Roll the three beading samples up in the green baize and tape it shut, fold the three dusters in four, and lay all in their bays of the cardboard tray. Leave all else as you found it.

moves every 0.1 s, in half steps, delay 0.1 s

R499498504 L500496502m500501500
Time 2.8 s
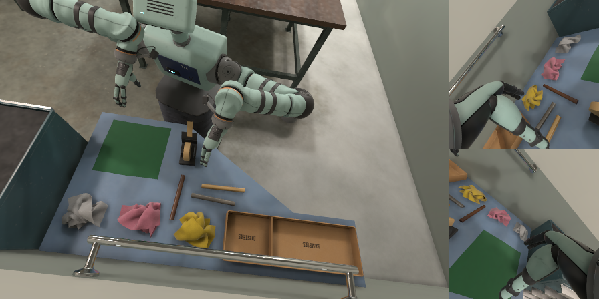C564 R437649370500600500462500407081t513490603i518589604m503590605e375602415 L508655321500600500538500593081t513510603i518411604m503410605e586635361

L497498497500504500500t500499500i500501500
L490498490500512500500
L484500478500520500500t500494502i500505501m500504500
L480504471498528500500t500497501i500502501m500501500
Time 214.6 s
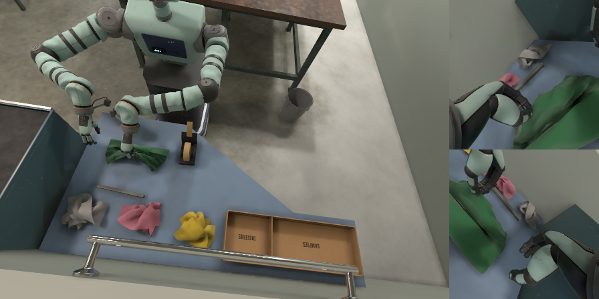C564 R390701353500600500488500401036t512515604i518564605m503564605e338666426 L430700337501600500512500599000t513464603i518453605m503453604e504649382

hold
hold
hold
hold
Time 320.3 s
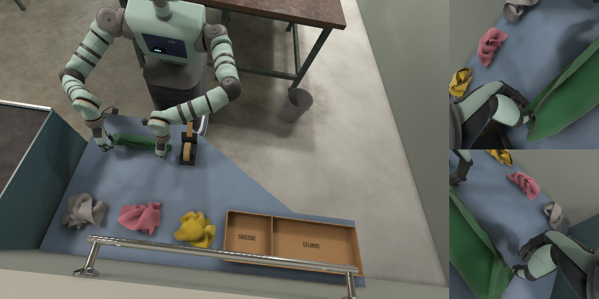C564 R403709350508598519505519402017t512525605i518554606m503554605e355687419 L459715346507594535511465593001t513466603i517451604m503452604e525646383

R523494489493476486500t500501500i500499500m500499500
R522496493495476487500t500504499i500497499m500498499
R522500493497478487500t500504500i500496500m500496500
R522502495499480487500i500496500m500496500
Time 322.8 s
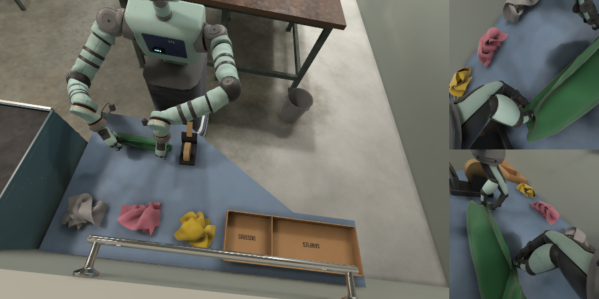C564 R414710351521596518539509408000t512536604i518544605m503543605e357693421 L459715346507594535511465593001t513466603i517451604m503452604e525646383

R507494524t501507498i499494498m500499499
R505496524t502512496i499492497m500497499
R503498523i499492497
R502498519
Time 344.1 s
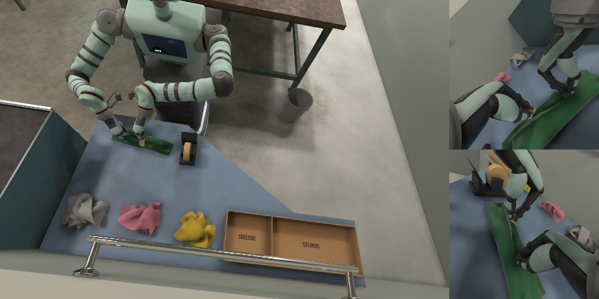C564 R416711364520596518539509408000t511539603i518542605m503542604e353696428 L436702358493600499526503597000t511465605i518458605m504459606e518640383

L505512513
L503512513
L503512513
L503512513
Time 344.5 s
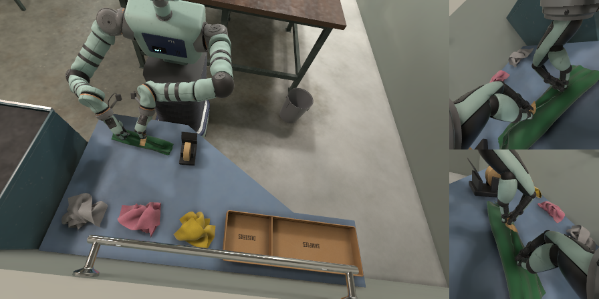C564 R416711364520596518539509408000t511539603i518542605m503543604e353696428 L436705361493600499526503597000t511465605i518458605m504459606e518641383

L503512513
L504512511
L504512509
L503510507
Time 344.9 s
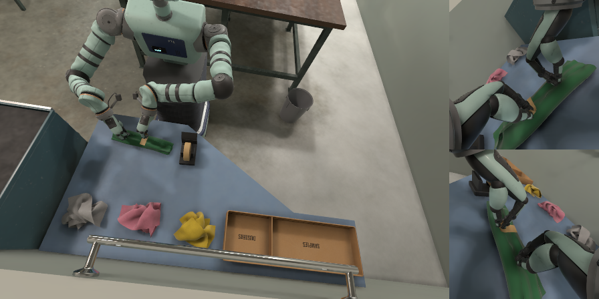C564 R416711364520596518539509408000t511539603i518542605m503543604e353696428 L437708363493600499526503597000t511465605i518458605m504459606e518643383

L501506504
L502502502
hold
hold
Ri499493497
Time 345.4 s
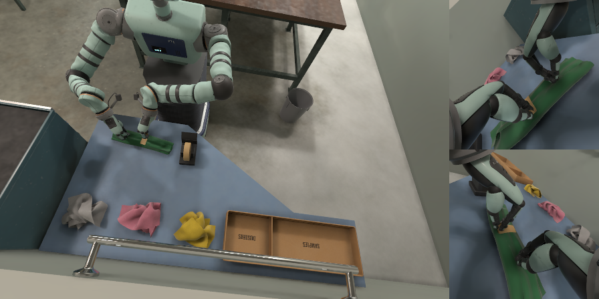C564 R416711364520596518539509408000t511540603i518542605m503543604e353696428 L437710364494600499526503597000t511465605i518458605m504459606e518644382

hold
L502500502
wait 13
L501498504t503485494i499510496m500505497
L503498507t502491497i499505498m500502498
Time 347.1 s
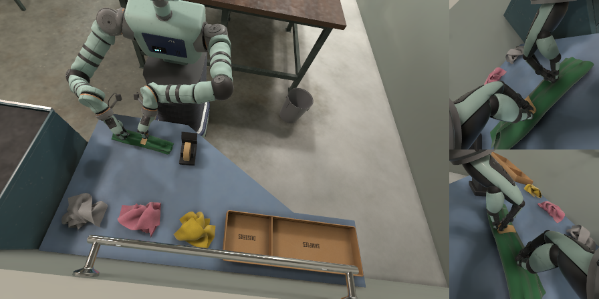C564 R416711364520596518539509408000t511540603i518542605m503543604e353696428 L437710364494600499526503597000t511465605i518458605m504458606e518644382

L503498507t502502499i499495500m500494499
L503498507t501499499i499498500m500498499
L503498507t502504499i500491500m500493500
L503498507t503501499i501493499m500498500
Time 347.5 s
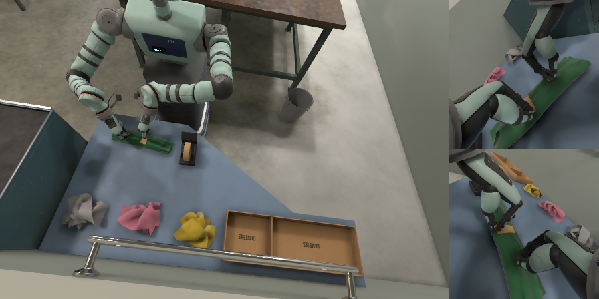C564 R416711364520596518539509408000t511540603i518542605m503543604e353696428 L437710365494600499526503597000t511467605i517458605m503455605e518644382

L503498507t503507499i501485498m500494500
L503496507t501503500i500495499m500498500
L503496507t499507501i500494501m500493501
L503498507t499509501i500496501m500492500
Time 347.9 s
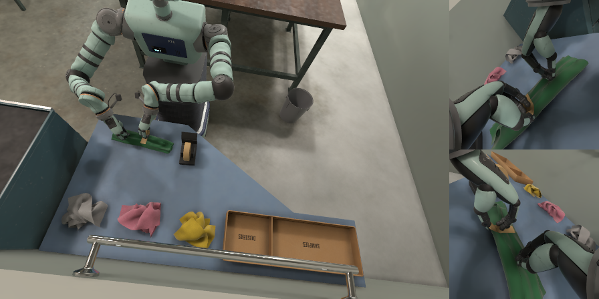C564 R416711364520596518539509408000t511540603i518542605m503543604e353696428 L438710366493600499526503597010t514471604i518447604m503450605e518644382

L501498504
Lt500507500
Lt500502500
hold
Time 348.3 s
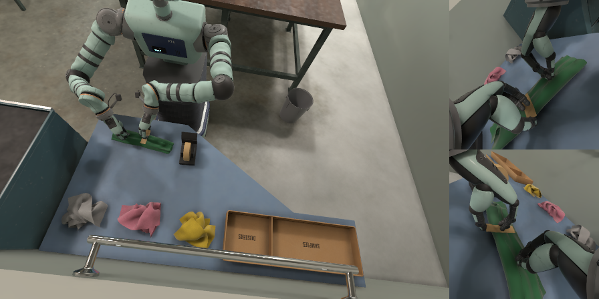C564 R416711364520596518539509408000t511540603i518542605m503543604e353696428 L438710367494600499526503597024t513480604i518443605m503443605e518644382

Lt500499500
hold
Lt500502500i500498500m500498500
L499498506t500502500
L498500510t500503500i500497500m500497500
L497500512t500503500i500497500m500497500
L497500512t500503500
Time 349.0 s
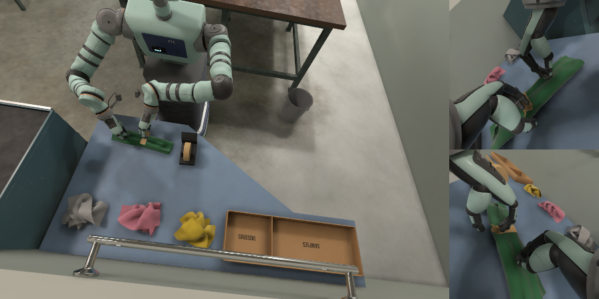C564 R416711364520596518539509408000t511540603i518542605m503543604e353696428 L437710368494600499526503597029t513481604i518440605m503440605e517644382

hold
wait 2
L502498502
L502500502
L500502502
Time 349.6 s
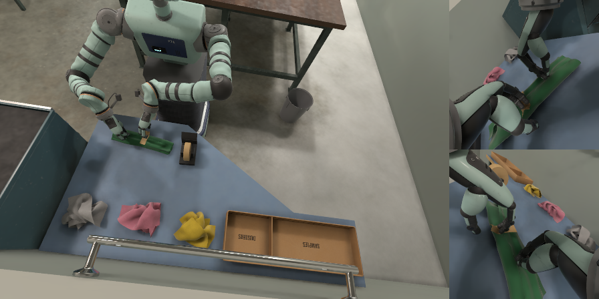C564 R416711364520596518539509408000t511540603i518542605m503543604e353696428 L437711369494600499526503597033t513484604i518438605m503438605e517644382

L500502500
L502502500
R502500500 L502502502m501499501
Li499499500
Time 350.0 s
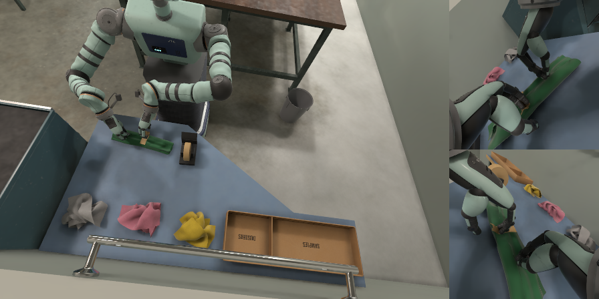C564 R416711364520596518539509408000t511540603i518542605m503543604e353696428 L437711369493600499526503597032t513484604i518439605m503439604e517645382

hold
hold
Lm500498501
Li500499501m500498502
hold
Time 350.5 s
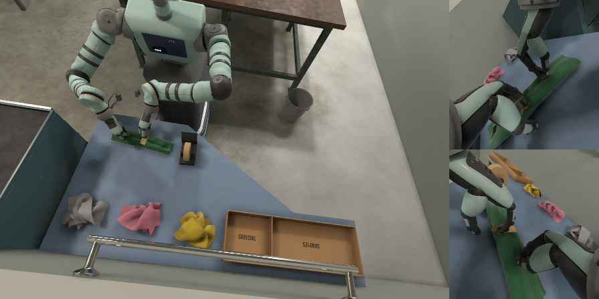C564 R416711364520596518539509408000t511540603i518542605m503543604e353696428 L437711369493600499526503597033t513484604i517438605m504438605e517645382

L502504502
L502504502
L502502502
hold
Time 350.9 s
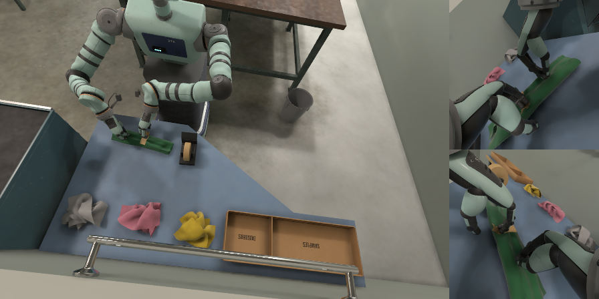C564 R416711364520596518539509408000t511540603i518542605m503543604e353696428 L437711369493600498526503597033t513484604i517438606m504438605e517645382

Li501500499
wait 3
L500496502
L500488500502500498500t500499500i499501500m500501500
L499480496t500496500m500502499
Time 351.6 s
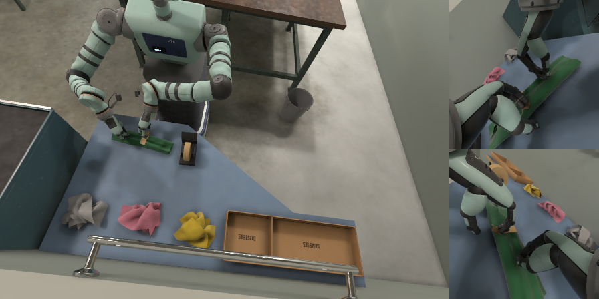C564 R416711364520596518539509408000t511540603i518542605m503543604e353696428 L437710369494600499526503597034t513484604i518438605m504437606e517644382

L500476492500500498500t500498500m500504499
L499478485501500496500m500502500
L498484481t500495499i500503500m500502500
L496492483501500496500t500496500i500504500m500503500
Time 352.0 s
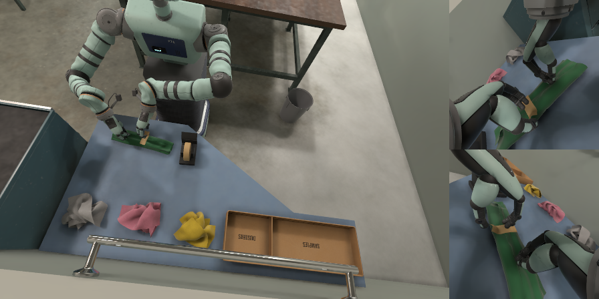C564 R416711364520596518539509408000t511540603i518542605m503543604e353696428 L437706366496600500526501597029t513481604i517439605m504440605e516641383

L498498483503500497500t500496500i500504500m500504500
L499502487i500504500
L500504492500500498500t500498500i500501500m500501500
Lt500494498i500504499m500502499
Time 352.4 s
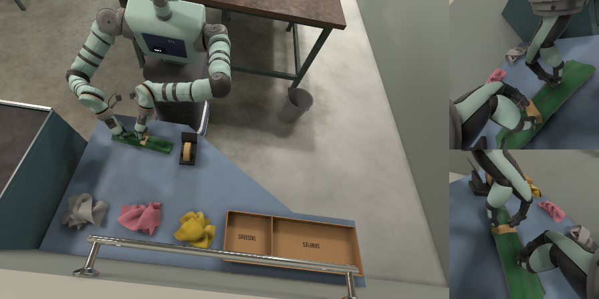C564 R416711364520596518539509408000t511540603i518542605m503543604e353696428 L436707362498600501526499597020t513477604i517444605m504444605e515642383

Lt500501500i501500500m500501500
Lt500496499i500503499m500502499
Lt501493498i500505499m500503499
Lt500502501i500500501m500499500
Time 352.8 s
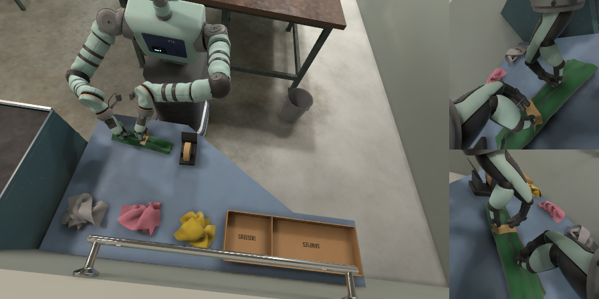C564 R416711364520596518539509408000t511540603i518542605m503543604e353696428 L436707362499600501526499597015t513474603i518446604m504446605e515642382

L500504502t500500501i500499500m500500501
L500510502t499506502i500497501m500498501
L500510502
L500508502
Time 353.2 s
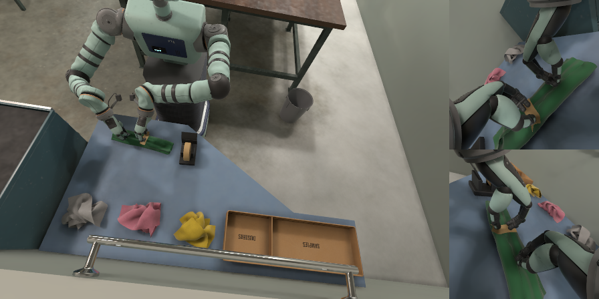C564 R416711364520596518539509408000t511540603i518542605m503543604e353696428 L436709362499600501526499597017t513475604i518446605m504445605e514643382

Lt500501500
L502498500
hold
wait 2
L502500502
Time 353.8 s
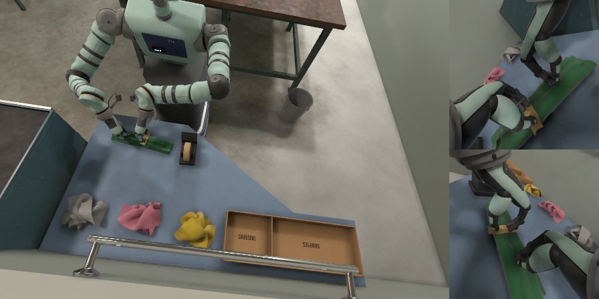C564 R416711364520596518539509408000t511540603i518542605m503543604e353696428 L436710362499600501526499597019t512476605i518445605m504445605e514644382

L502502502
hold
L502500500
hold
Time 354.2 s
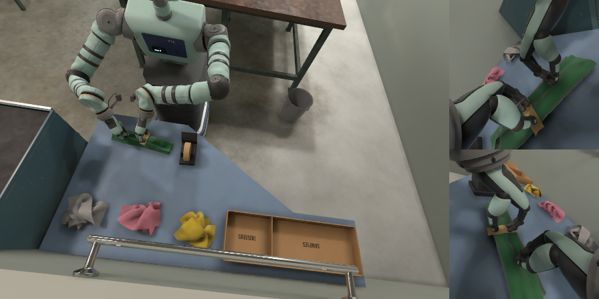C564 R416711364520596518539509408000t511540603i518542605m503543604e353696428 L436710362499600501526499597019t512476605i518445605m504445605e514644382

L500500502
L500502502
hold
L502500502
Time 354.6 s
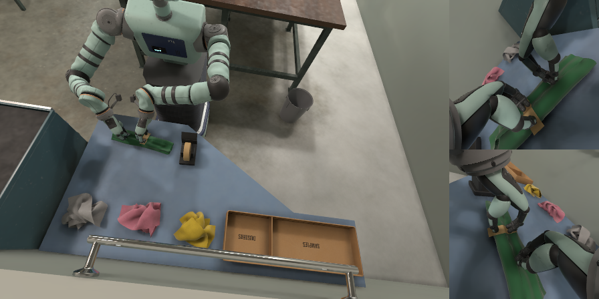C564 R416711364520596518539509408000t511540603i518542605m503543604e353696428 L435711362499600501526499597019t513476605i518445605m504445605e514645382

L502500502
L502502502
hold
L502500500m499499500
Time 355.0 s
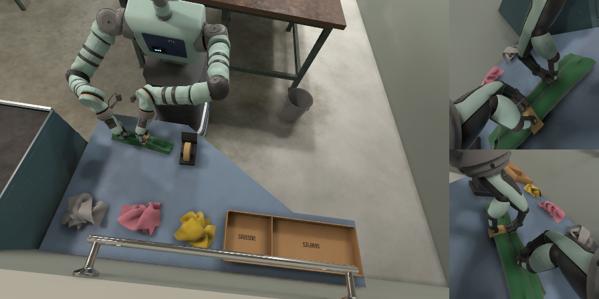C564 R416711364520596518539509408000t511540603i518542605m503543604e353696428 L435712362499600501526499597018t513476604i518445605m504445605e514645382

L502502500
hold
Lt500501500m500499501
L502502500
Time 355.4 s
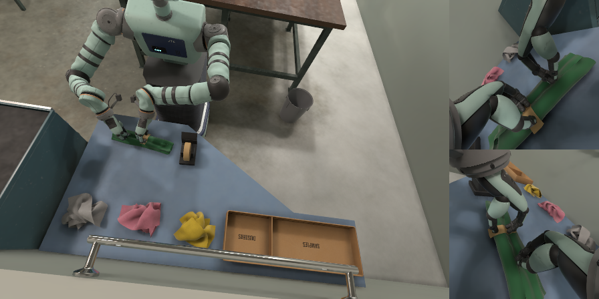C564 R416711364520596518539509408000t511540603i518542605m503543604e353696428 L436712362499600501526499597018t513476604i518445605m503445605e514645382

R500500502 L502504500
hold
Lm500498501
R502498500
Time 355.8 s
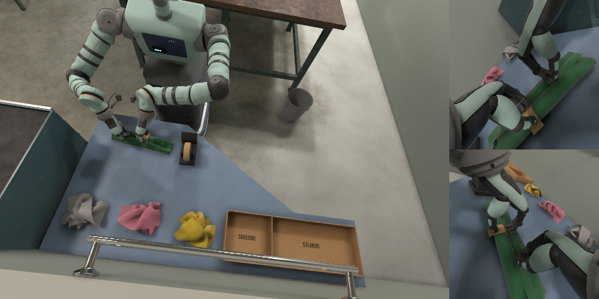C564 R416711364520596518539509408000t511540603i518542605m503543604e353697429 L436712362499600501526499597018t512477604i518445605m503446605e514645382

hold
Lm500497501
R502500502
L502500500t501501501
L502492500498500502500m500497501
L500486502496500501500t501503501i500497500m500495501
L500484502494500501500m500497500
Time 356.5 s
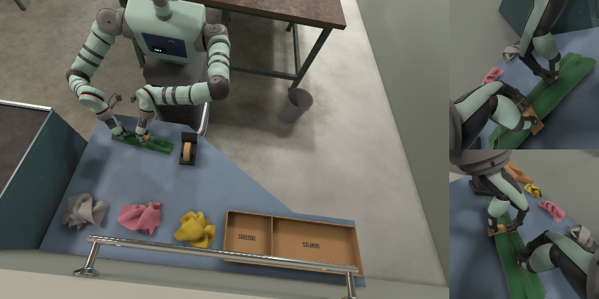C564 R416712364520596518539509408000t511540603i518542605m503543604e353697429 L436711362498600501526500597020t513477605i518445605m503444606e514645382

R502498502 L501484504491500502500t500501499m500499499
L503486505491500502500t499503499i500497500m500498499
L502490502491500502500t499501499i500498500m500499500
L502496502491500502500t499505500i500495500m500496500
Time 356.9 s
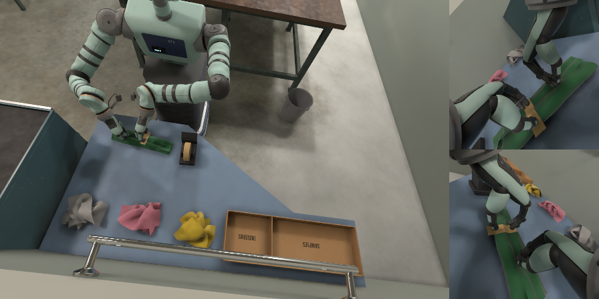C564 R416712364520596518539509408000t511540603i518542605m503543604e353697429 L436709362497600495526505596025t513479605i518442605m503441605e515644382

L502498502491500502500t500503500i500497500m500498500
R502500502 L502500502491500502500t500506500i500495500m500495500
L501502504491500502500t500503500i500498500m500498500
L502504502493500503500t500504500i500496500m500496500
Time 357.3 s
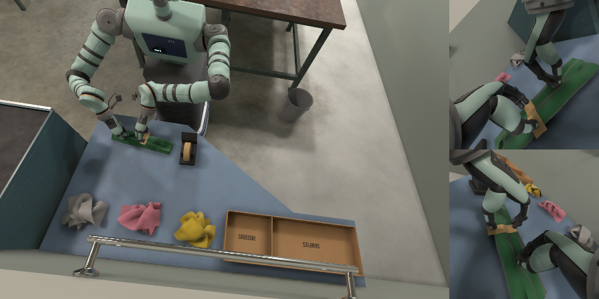C564 R416712364520596518539509408000t511540603i518542605m503543604e353697429 L435709362495599489526512596034t513484604i518437605m503437605e515644382

hold
L502500502
L502498502498500500500
hold
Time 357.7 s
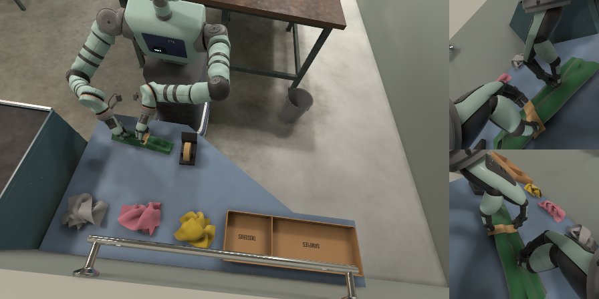C564 R416712364520596518539509408000t511540603i518542605m503543604e353697429 L435710362494599486526515595041t512487604i518434605m503434605e515646382

hold
L502504502
L502510502
L500510502
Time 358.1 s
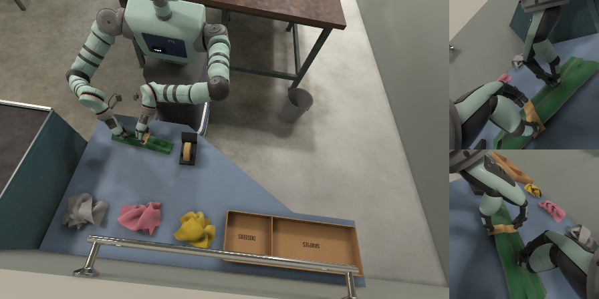C564 R416712364520596518539509408000t511540603i518542605m503543604e353697429 L436710362495599485526516595041t512487604i518433605m503433605e514646382

L500510500
hold
L502500502
hold
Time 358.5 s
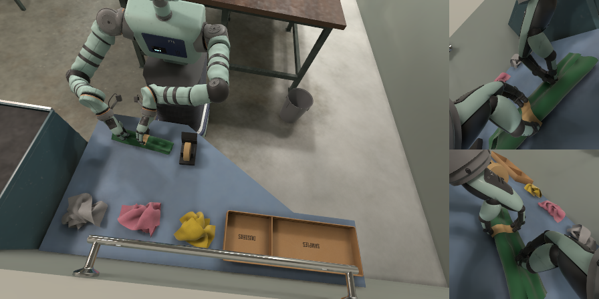C564 R416712364520596518539509408000t511540603i518542605m503543604e353697429 L435713362495599485526516595041t512488604i518433605m503434605e514648382

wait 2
L502498502
L502500502
hold
L502500500
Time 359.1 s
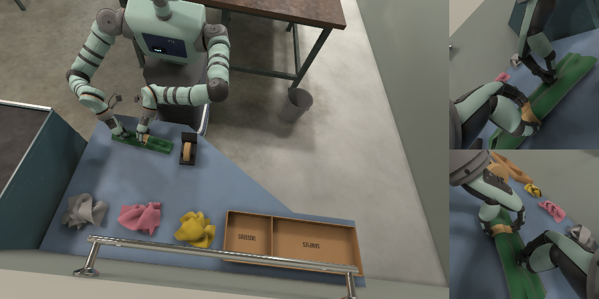C564 R416712364520596518539509408000t511540603i518542605m503543604e353697429 L435713362495599485526516595041t512488604i518433605m503433605e514648382

hold
L502500502
L502502502
hold
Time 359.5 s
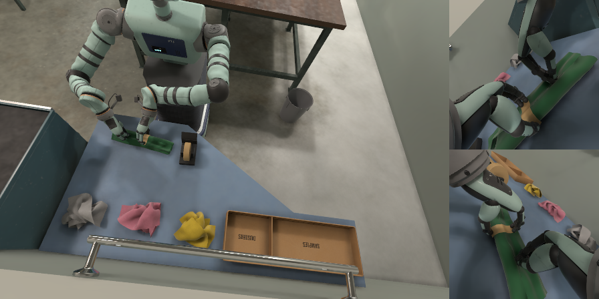C564 R416712364520596518539509408000t511540603i518542605m503543604e353697429 L435713362494599485526516595041t512488604i518433605m503433605e514648382

hold
Lm501500501
hold
Lt500498500i500502500m500502500
L500500500t501494500i500503500m500501500
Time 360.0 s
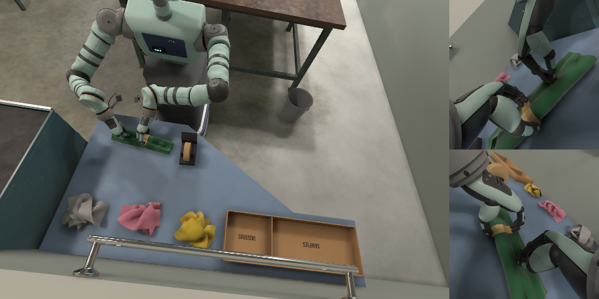C564 R416712364520596518539509408000t511540603i518542605m503543604e353697429 L436713362494599484526516595041t512488604i518434605m504434605e514648382

L498500498t501489499i500506500m500503500
L499500496t501485498i500509499m500504500
Lt501488498
L500502498t501494499i500504499
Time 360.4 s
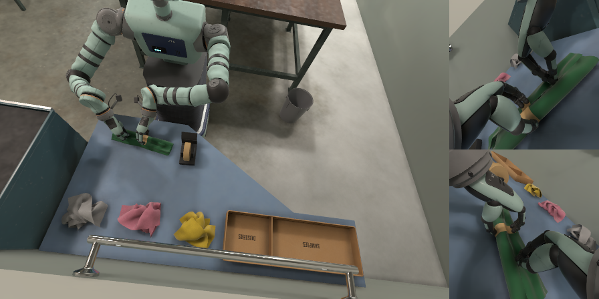C564 R416712364520596518539509408000t511540603i518542605m503543604e353697429 L435713361494599485526516595031t512481604i518438605m504437605e514648382

Lt501495500i500504500m500502500
Li500502500
Lt501496499i500501500
Lt501496499m500503500
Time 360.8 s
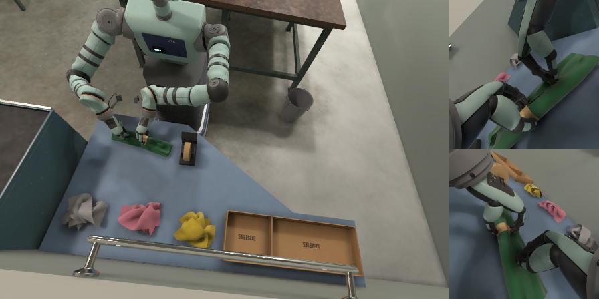C564 R416712364520596518539509408000t511540603i518542605m503543604e353697429 L435713361494599485526516595027t512480604i518442605m504438605e514649382

R500500500 Lt501497499m500502500
Lt501498500i500499500
hold
Lt501499500
hold
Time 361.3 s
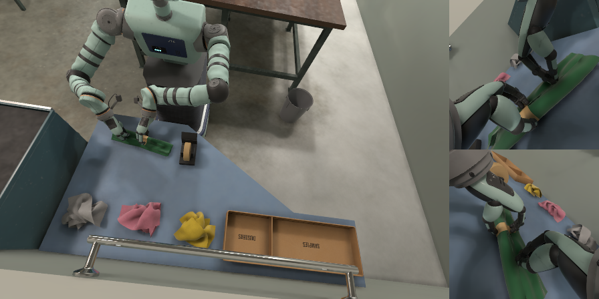C564 R416712364520596518539509408000t511540603i518542605m503543604e353697429 L435713361495599485526516595028t512481604i518442605m504438605e514649382

Li500499500
R502498502
R502496502 L502496502t501500500i500498500m500500501
R500490500 L503490505502500500500t501502500i500496500m500499500
R500474502500502500500t503504499i499496499m500499500 L503476505t500505500i500494501m500497500
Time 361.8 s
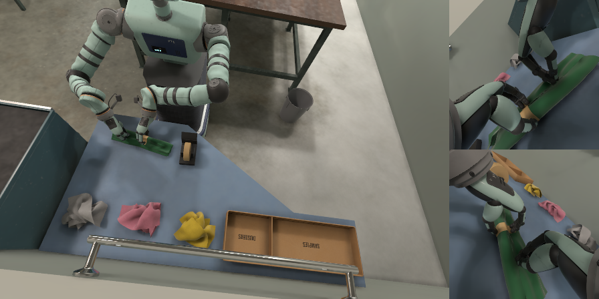C564 R416712364520596518539509408000t511540603i518542605m503543604e353697429 L435713361495599485526516595029t513481604i518440605m504438605e514648382

R497460503498504502500t502497501i500501500m500502501 L505462505t500504500i500497501m500498500
R493452505495510505500t502490502i500506500m500506501 L507452504502498500500t500504500i500497500m500497500
R488452506495514505500t502493501i500504500m500503500 L512450503504496501500
R485454505493516505500t502491501i500507500m500505500 L516452502506494501500
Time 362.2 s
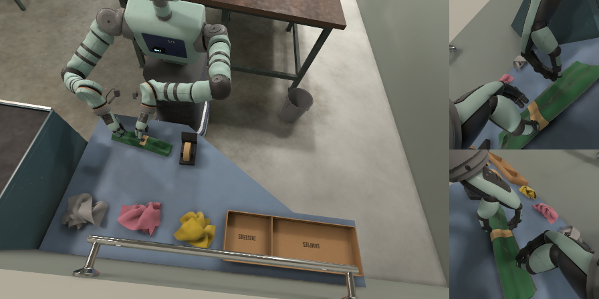C564 R414704364519597515533508406000t512535604i518545605m503547605e351692427 L436705362494599487525514596038t513486604i518435605m504435605e516644382

R482456506490516506500t500496500i500503500m500502500 L519454498506494501500
R478456507490518508500t500495500i500505500m500505500e486478497 L523456499506496501500
R474460506492518507500t500497500i500503500m500503500 L525458499506496501500
R478470505495514505500t500497500i500503500m500503500 L523466499504496501500
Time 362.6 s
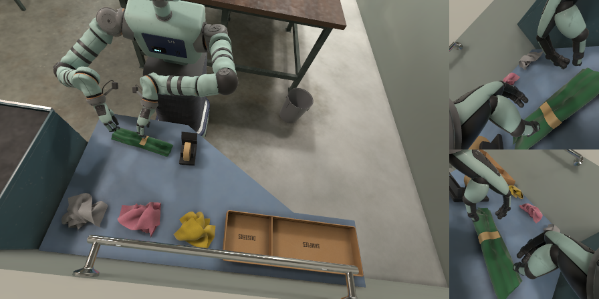C564 R409695365516599505520502402010t513528604i518551605m503551605e346686426 L441695362493599491521510597040t513487604i518434605m504434605e521637384

R485480505495510503500 L516476500504496501500
R493488505 L508486500
hold
hold
